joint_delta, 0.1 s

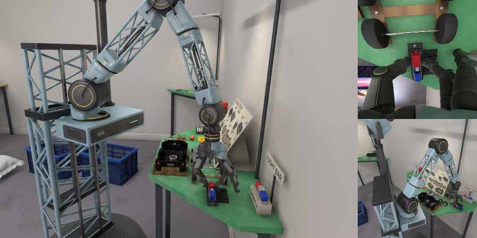R joints -23 37 -12 122 12 18 -18, 606 106 37, 8 -5 -100, 94 34 6, 22, tips 0 -27 175, 30 95 176, 0 19 177, -30 95 176. Torso joints 492. Camera 914 -709 545, -48 83 -28, 86 50 2

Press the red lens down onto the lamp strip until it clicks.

R500500500500500500500503t500499500i500514493m500504500r500514493
